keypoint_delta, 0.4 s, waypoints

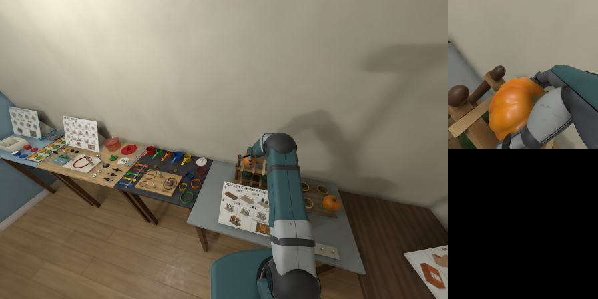R 179 778 729, 2 100 4, 3 -4 100, 93, tips 15 -3 124, 22 105 123, 5 104 124. Base. Camera 1033, 0 68 73, 100 0 0

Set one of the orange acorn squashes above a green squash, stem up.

R499500499501501496501500505t500497500i500502499m500502500 B500500500
